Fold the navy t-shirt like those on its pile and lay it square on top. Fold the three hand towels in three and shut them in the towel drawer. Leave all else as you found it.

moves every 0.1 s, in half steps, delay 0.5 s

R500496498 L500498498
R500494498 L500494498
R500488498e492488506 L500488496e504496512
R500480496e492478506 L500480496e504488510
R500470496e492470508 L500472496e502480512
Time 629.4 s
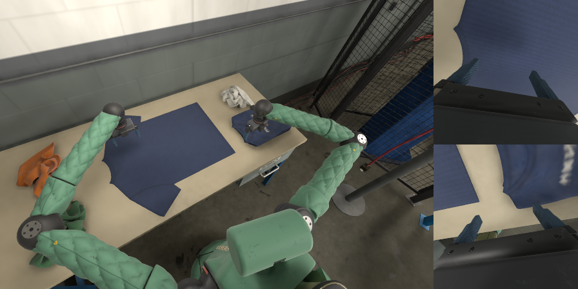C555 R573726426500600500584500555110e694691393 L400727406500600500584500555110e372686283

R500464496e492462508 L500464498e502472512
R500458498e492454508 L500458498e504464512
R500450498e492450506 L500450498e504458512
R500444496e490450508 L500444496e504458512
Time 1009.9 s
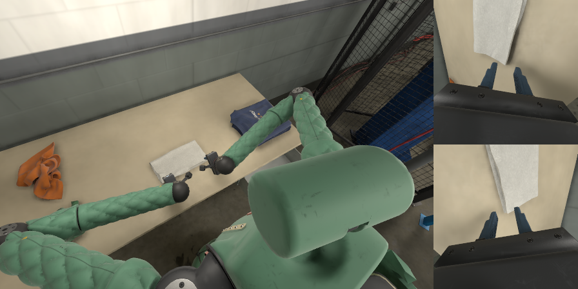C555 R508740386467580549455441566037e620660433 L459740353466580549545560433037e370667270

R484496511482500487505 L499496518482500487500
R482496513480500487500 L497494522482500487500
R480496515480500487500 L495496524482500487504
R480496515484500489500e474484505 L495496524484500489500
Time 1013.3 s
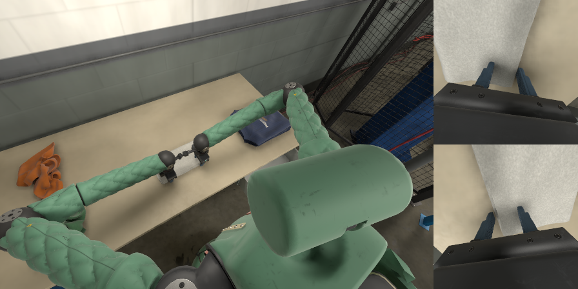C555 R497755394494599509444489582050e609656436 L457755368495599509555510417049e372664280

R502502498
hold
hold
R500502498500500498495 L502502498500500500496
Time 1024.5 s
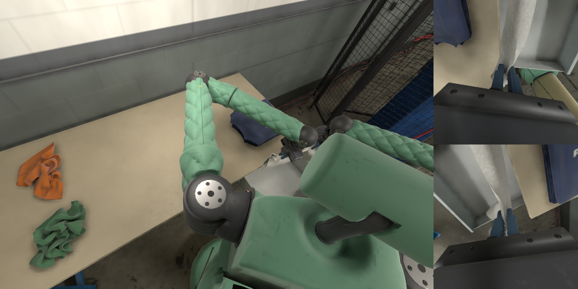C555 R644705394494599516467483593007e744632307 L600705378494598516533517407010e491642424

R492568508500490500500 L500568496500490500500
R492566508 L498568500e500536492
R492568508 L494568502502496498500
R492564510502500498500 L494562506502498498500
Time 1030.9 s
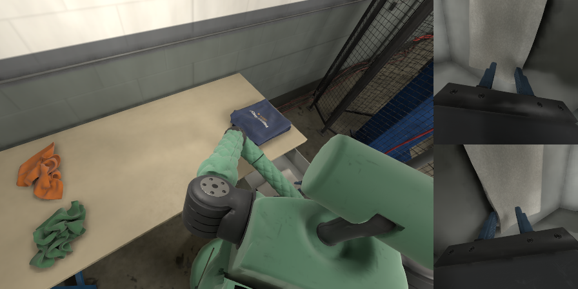C555 R658793376473586543454450573040e746676278 L617793351473586543546551427040e540702400

R496422500480500489500 L498426502480500489500e457468525
R496424502482500489500 L496426502484500491500e461470521
R494426504488500492500 L494426504490500492500e471470519
R492424508494500496500 L492426508e481466519
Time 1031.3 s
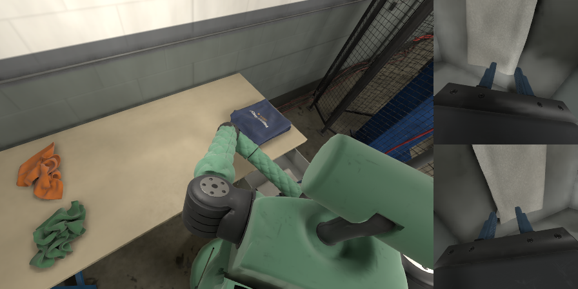C555 R659784374483594528450467580040e747667285 L618783349484595528550532420040e531699404

R490426510 L490426510498500498500e487464518
R488426514498500498500 L488430512
R486434514 L489434516498500500500
R487440516498500498500 L487440516498500500500
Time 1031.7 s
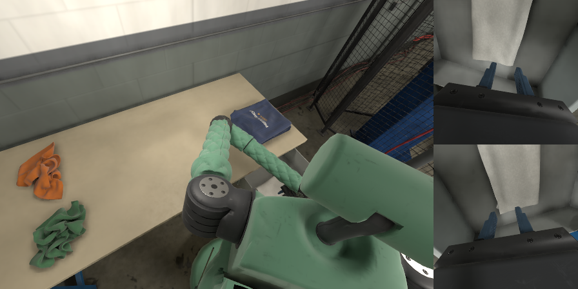C555 R658770374490598516448481583040e747658291 L618770349490598516552519417040e521693409

R488448514 L486448514
R490460510498500500500 L490460510498500500500
R492472506e497484516 L494474506
R494482504e495490516 L496484504
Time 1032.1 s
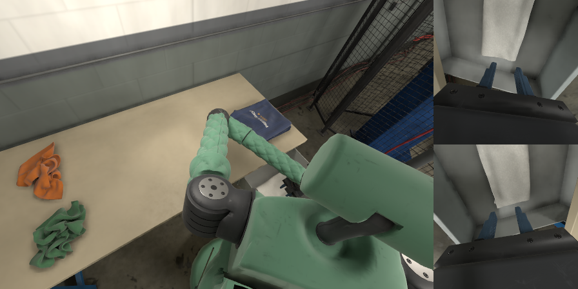C555 R657753377492599513447485584040e748651292 L616753352493599514552515416040e517685414

R496490502 L496490502
hold
hold
L498498498
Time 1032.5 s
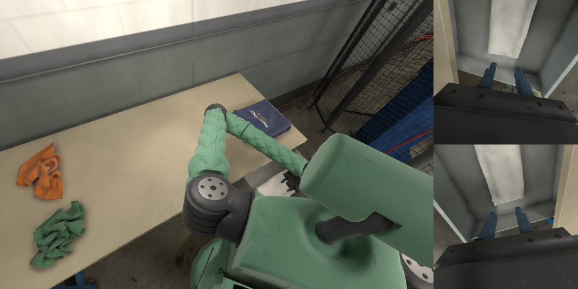C555 R655743380493599512447486584040e748647294 L614743355493599512552514416040e514680416

hold
R498494498 L498492498500498498500
R498488498500500498500 L496484500
R498478500498500498500 L494470502498498498500
R498468500 L492456506496496498500e486478508
R500458498498502498500 L488440510496496496500e478468513
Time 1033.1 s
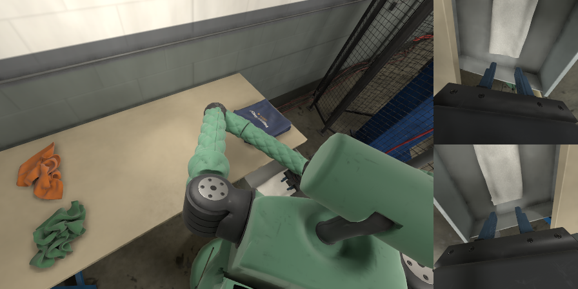C555 R654742381492599512447486584040e748646296 L614742356492599512552514416040e513679417

R500450498498504498500 L484428513496494496500
R498438500496504498500 L479418517494494496500
R500432500496502498500 L473410523492492494500
R500432500496502498500 L467412529492492494500
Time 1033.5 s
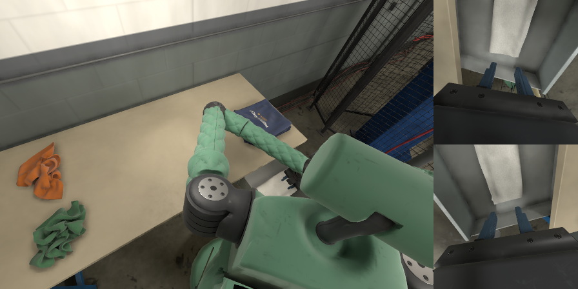C555 R654739381493599511447487584040e748645296 L614738356494599511554512417040e512678417

R500436500494504498500e500472506 L465422533492490494500
R502444500494504498500e500474506 L461438537494486494500
R502454498494506502500e498482504 L457452541496484496500
R502462498494510510500 L450462548498480498500
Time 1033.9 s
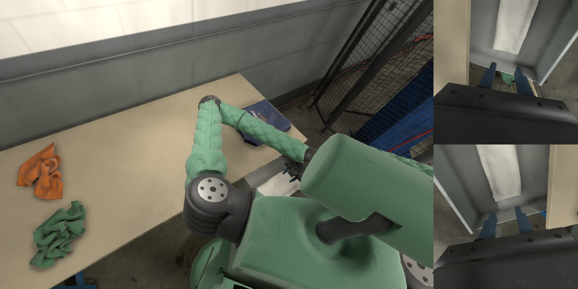C555 R655728381494599509449489585040e748641295 L610722360496600506558507419040e506670420

R502468500495512518500 L442466552498478500500
R502470500495514522500 L434470558500476500500
R502472498495514522500 L426472565500476502500e401470483
R502472498495514522500 L418474571500476502500
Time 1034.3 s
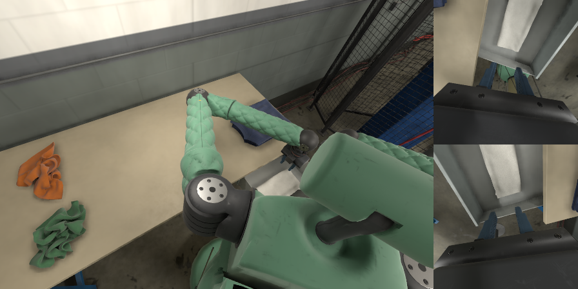C555 R656716381495600506451493587040e749634294 L603707367500600501565501424040e492663421

R500474498495514522500 L416476571500476500500
R502474498495514522500 L414482573500476500500
R502474498495514522500 L413484575500476500500
R502476498495514522500 L416488569500476500500
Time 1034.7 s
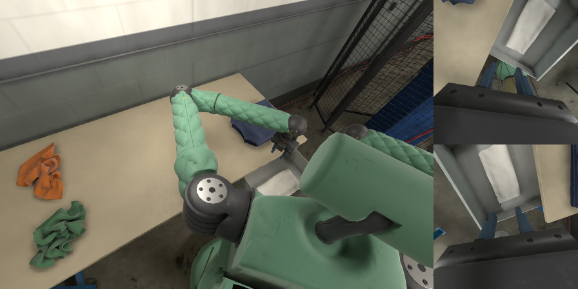C555 R656710381485599503459491591040e750633289 L592701378501600500575499434040e474658419

R502478498495514524500 L416490567502476500500
R504480498495514524500e503504482 L416494565502474502500e420484457
R504480498495514522500 L418496561500474500500e430486456
R502480498495514522500 L416498559500474500500e436484456
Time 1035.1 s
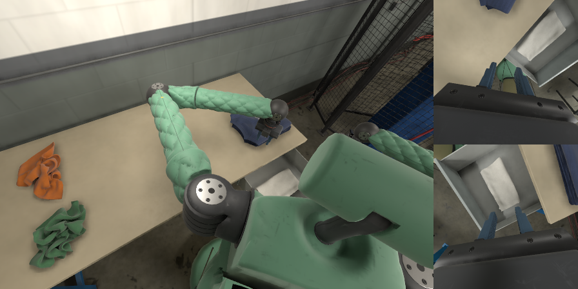C555 R657704381467594502472489595040e752634282 L573696395501600500587499450040e451653413

R502482498495514522500 L418500555500474500500
R504482498495514522500 L416500555502472500500
R504486496495514522500 L416502553500472500500
R502488496495514524500 L414504551500474502500
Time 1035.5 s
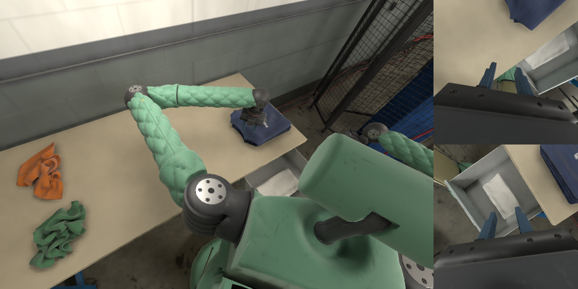C555 R658700381452587503485489598040e753635275 L555695410500600500594500467040e432649403

R504488498495514524500 L412504549500474502500
R504492498495514522500 L414508547502474500500
R504492496495514520500 L417508545502474500500
R502494496497512518500 L429508536500478500500e475490473
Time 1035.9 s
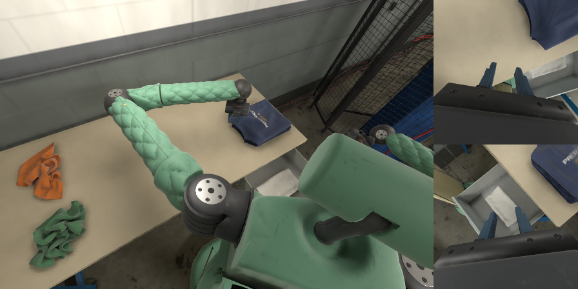C555 R659697381438579505496491600040e754636269 L538695422501600500599499487040e417646392

R502494498497508516500 L439508530500482500500
R504496498496506512500 L451506524500486500500
R502498496498506510500 L461506517500490500500
L474504511502494502500
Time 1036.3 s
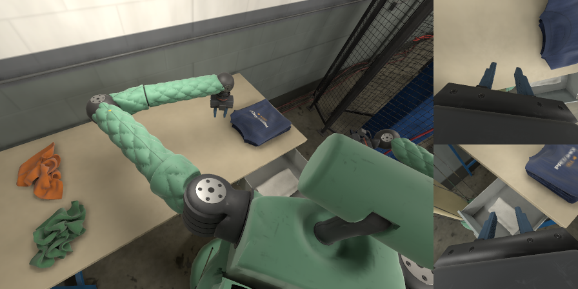C555 R660695380427568509508495600040e755639263 L519697433500600500600500506040e405645381

R500498496500502504500 L484500505502496502500
R500498498 L492498502
L498498500500498500500
L500498498
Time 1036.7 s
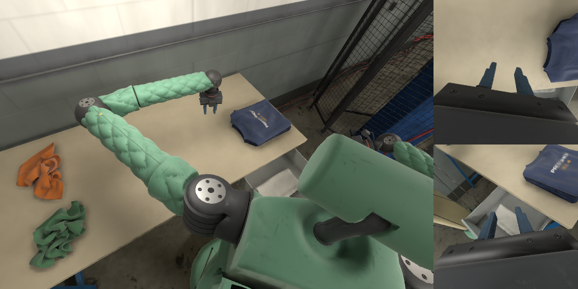C555 R661694380421560512515499599040e755640259 L507699439501600500598499519040e399643374

hold
hold
hold
L502498498
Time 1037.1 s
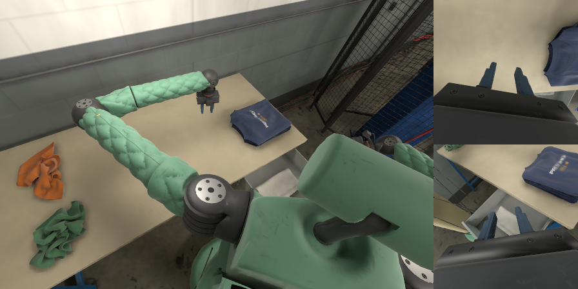C555 R661695380419558513516500599040e755641258 L504700441500600501598500521040e397642372

R500498496 L504498498
hold
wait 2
B500500502
B500500508
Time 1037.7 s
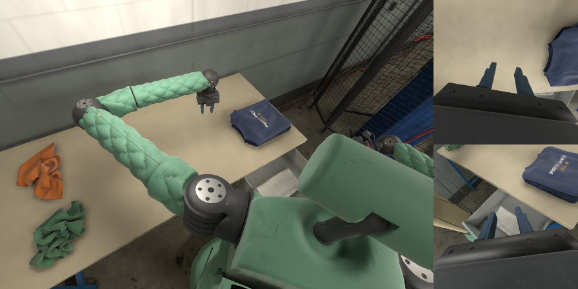C555 R661695380419558513516500599040e755641258 L505700441500600501598500522040e398643373

B500500519
B500500530
L496498498 B500500538
B500500547
R498496498 B500500556
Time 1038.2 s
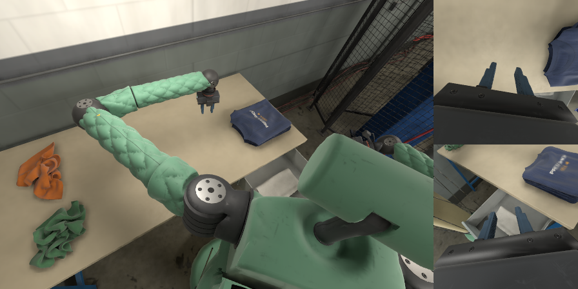C555 R661695380419558513516500599040e755641258 L504700441500600501598500522040e398643373

B500500564
B500500571
B500500576
B500500578
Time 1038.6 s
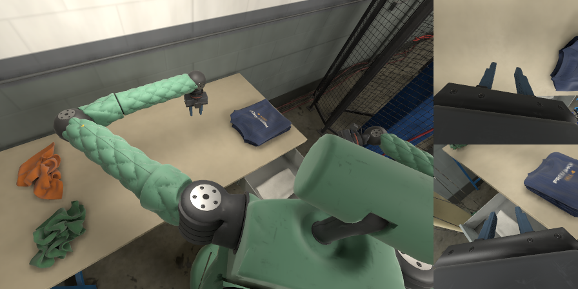C555 R648695390418558505506500600040e754641274 L486700435500600501595500531040e388643359

B500500581
B500500584
B500500581
B500500580
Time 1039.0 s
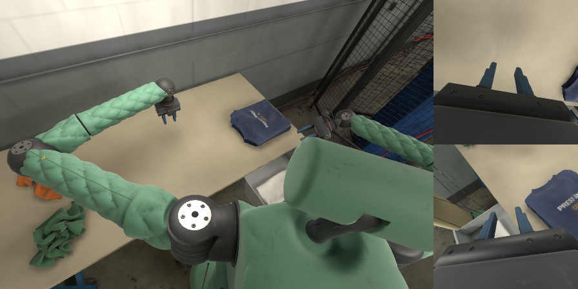C555 R620695405419558489486500599040e747641311 L452700417500600500587500549040e372643326

B500500576
B500500570
B500500566
B500500558
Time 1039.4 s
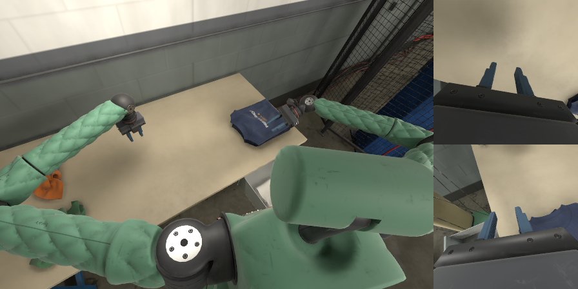C555 R587695415423558472466500594040e728641354 L421700392500600500575500566040e360643281

B500500549
B500500541
B500500532
B500500521
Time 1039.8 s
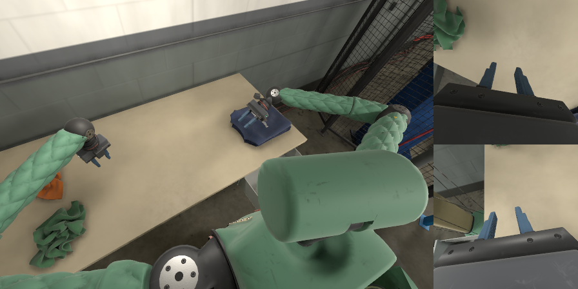C555 R546695417432558454444500583040e702641390 L391700354500600500556500583040e360643236

B500500511
hold
hold
L500496500500502500500
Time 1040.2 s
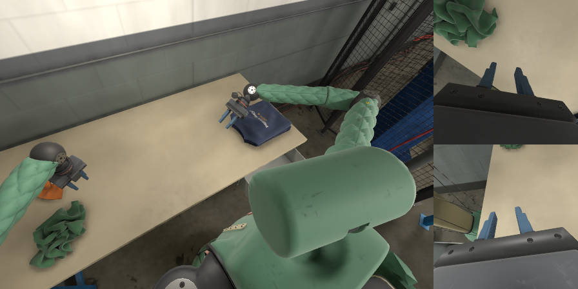C555 R524695414439558445433500574040e679641410 L379700330500600500544500590040e365643206

L496498500500506500500
L490498500500510500500
L484498503500514500500
L476500505500522500500
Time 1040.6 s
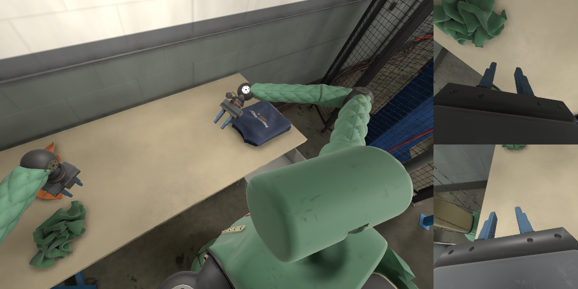C555 R519695413441558444431500572040e673641415 L377700325500600500541500591040e367643199

L472502507500528500500
L464504509500532500500
L460506511500536500497
L458510511500538500500
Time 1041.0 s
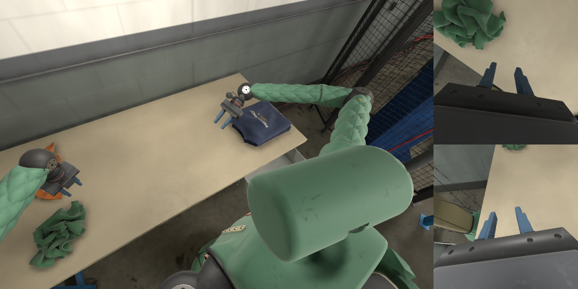C555 R519695413441558444431500572040e673641415 L375700325500600500546500589040e367643199

L458514509500538502500
L458516509500538502500
L458518507500538500500
L458520507502540500500
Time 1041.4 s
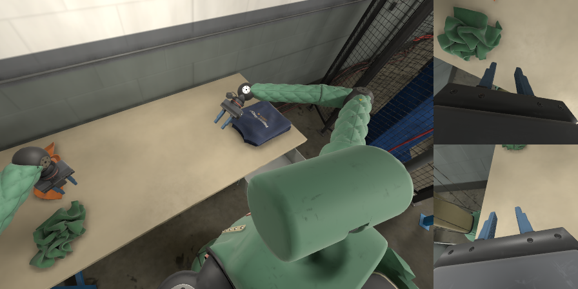C555 R519695413441558444431500572040e673641415 L368701328500600500564500577040e366643201

L458522509502540500500e495504526
L458522509500540502500
L458522509500540502500
L460528507500540500500
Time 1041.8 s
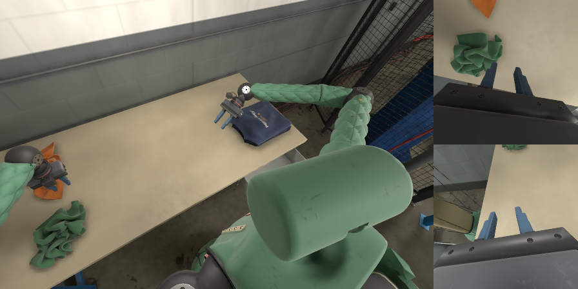C555 R519695413441558444431500572040e673641415 L359705330500600500583500555037e366645203

L460528507500538500497
L460528507500538502500
L460528507500538502500
L460536507500538500500
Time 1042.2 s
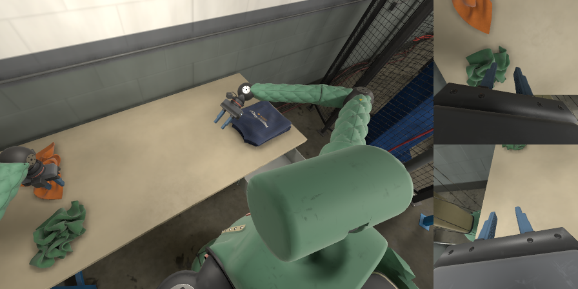C555 R519695413441558444431500572040e673641415 L349710332500600500596500528037e365645206

L458544505502540500500
L460550505502538502500
L462554505500538502500e497518538
L468552505500534500500
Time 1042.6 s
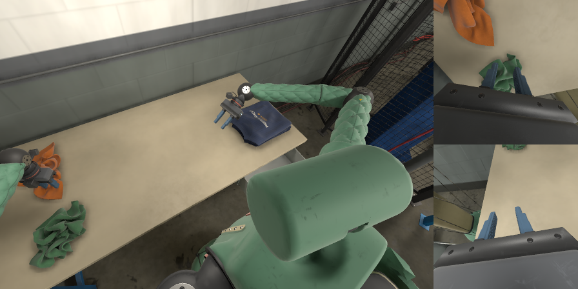C555 R519695413441558444431500572040e673641415 L340717334500600500600500500034e365648210

L470546503500528500500
L478540503500524502500
L482530501502518502500
L488518500502512502500
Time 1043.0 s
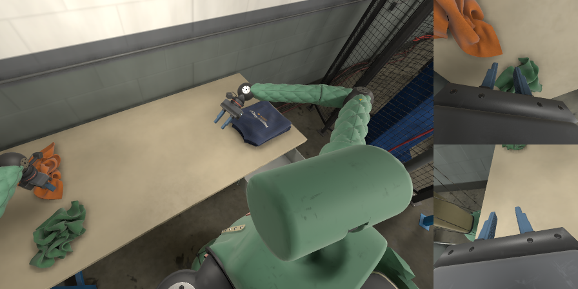C555 R519695413441558444431500572040e673641415 L332727336500600500596500471034e365651214

L494508500500508500500
L500502500
hold
L502498498
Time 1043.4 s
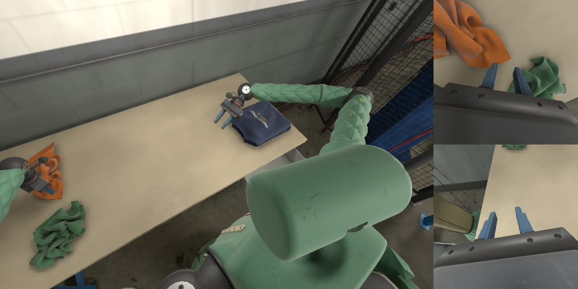C555 R519695413441558444431500572040e674641415 L326737337500600500589499454034e364654219

hold
hold
L502496500
L502496498
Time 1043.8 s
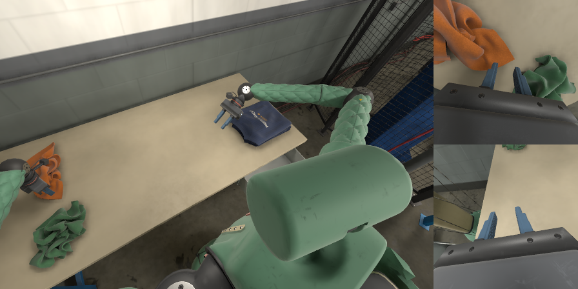C555 R519695413441558444431500572040e674641415 L324740337500600500585500448034e364655220

hold
L500496498
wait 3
L502504498
L502516498
L500530500
L498540502500500502500
L498546502
L498546500e503520526
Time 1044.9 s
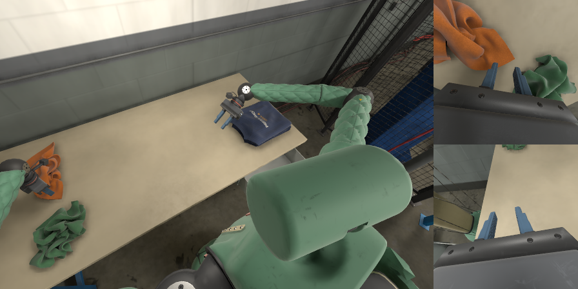C555 R519695413441558444431500572040e674641415 L324740337500600500586500448034e364656220

L498534498e501514526
L500520500
L500508500
hold
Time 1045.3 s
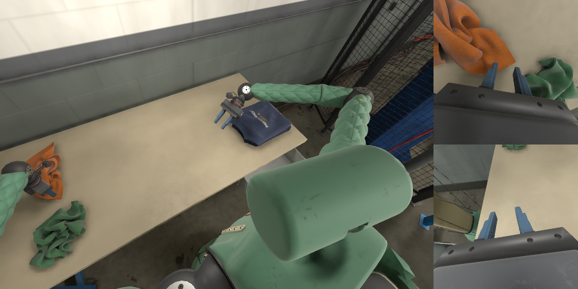C555 R519695413441558444431500572040e674641415 L323746337500600500586500448034e365658221

hold
L502496498500500500497
hold
hold
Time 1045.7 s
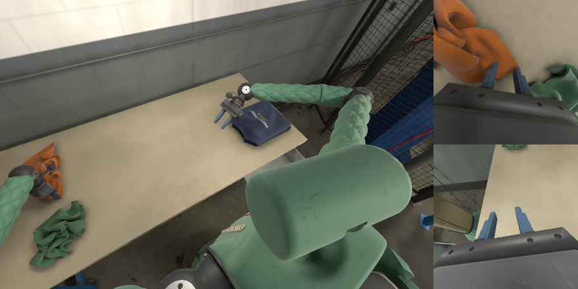C555 R519695413441558444431500572040e674641415 L323754338500600500586500448034e365660224

hold
hold
hold
L502498498
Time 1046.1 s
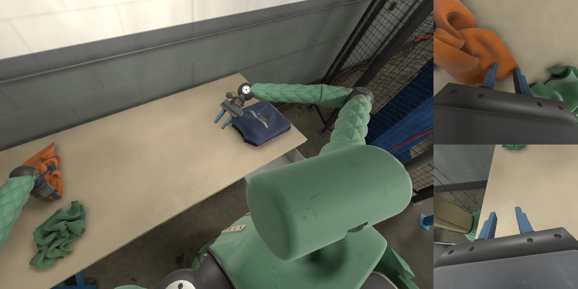C555 R519695413441558444431500572040e674641415 L323755337500600500586500448033e365661224

L502500498
L502502498
L502504500
L502504500
L502504498
L500504498
hold
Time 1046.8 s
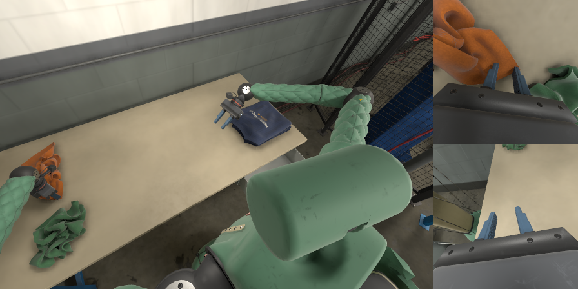C555 R519695413441558444431500572040e674641415 L323755337500600500586500448031e365661224

hold
hold
hold
hold
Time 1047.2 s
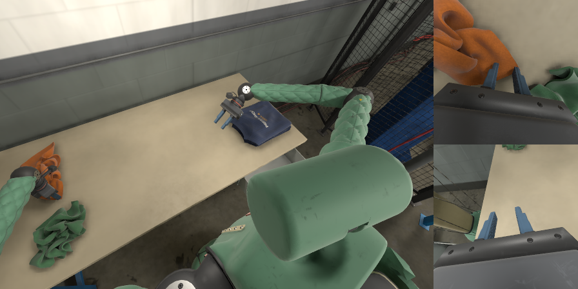C555 R519695413441558444431500572040e674641415 L323756337500600500586500448031e365661224

L500504498500500500496
hold
L498502500500500500490
hold
L498502500500500500496
L496502498
L496502498500500500495
L496504500
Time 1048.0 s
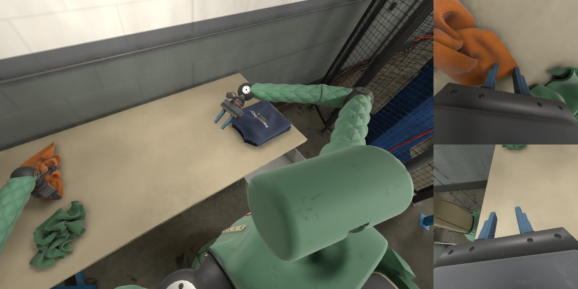C555 R520695413441558444431500572040e673641415 L323756338500600500586500448027e365661224

L498502500500500500494
L498502500500500500494
L498504498500500500495
hold
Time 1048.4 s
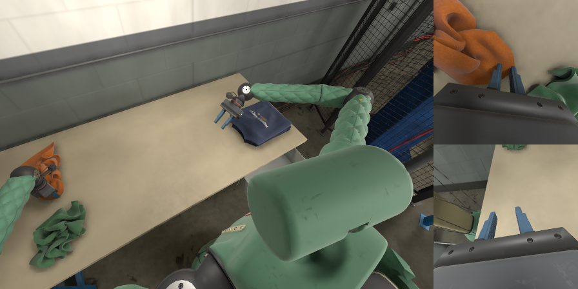C555 R519695413441558444431500572040e673641415 L322756338500600500585500448017e365662225

hold
hold
L500498496
L500496496
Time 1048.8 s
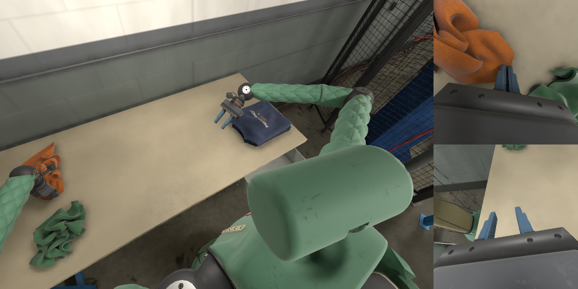C555 R520695413441558444431500572040e673641415 L321756339500600500585500448003e365662226

L500492496
L502484496500500500510
L502478498500498500507
L502476498502498500517
L498478500
L494480502500500500528
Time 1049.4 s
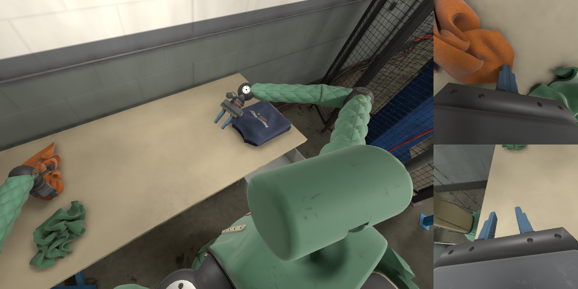C555 R519695413441558444431500572040e673641415 L321756338500600500585500448000e365662226

L490482508
L486484508500500500515
L484488509
L486490508500500500504
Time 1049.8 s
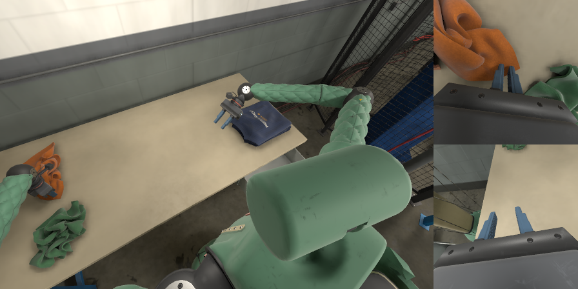C555 R519695413441558444431500572040e674641415 L321753338500600500586500449004e365661224

L490492506
L494492504
hold
L500496500
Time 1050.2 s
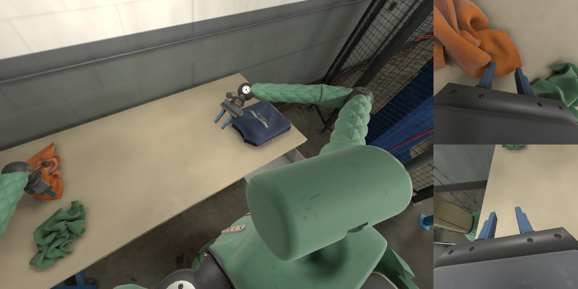C555 R519695413441558444431500572040e674641415 L318749340500600500586500449042e365660226

hold
hold
hold
hold
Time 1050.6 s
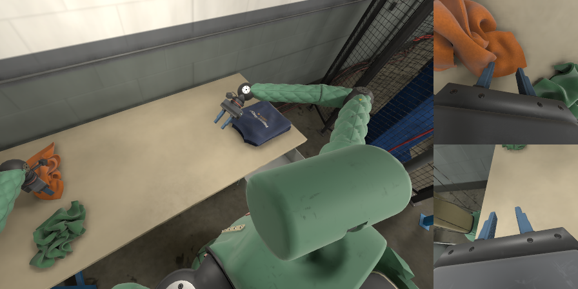C555 R519695413441558444431500572040e674641415 L316748341500600500586500449046e365660228

L502496500
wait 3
L502496498500498500500
L502496498500496500500
L504494496500492502500
L504492496500486502500
L506492494500482500500
L506492494500478500497
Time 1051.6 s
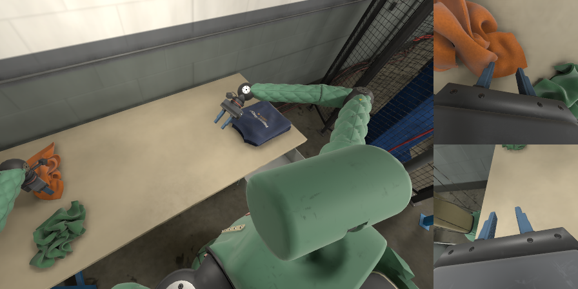C555 R519695413441558444431500572040e674641415 L316748342500600500586500449046e365660228

L506492492500474500500
L506492492500472500500e498498512
L506492490500472500500
L506492490500472500500
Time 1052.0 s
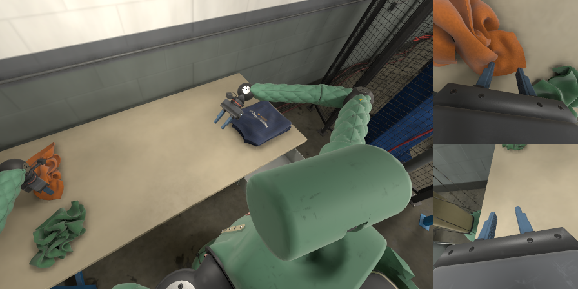C555 R519695413441558444431500572040e674641415 L316747341499600500590501456046e365660227

L506494492500470500500
L506496494500470500500
L506496494500472500500
L506498492500472500500
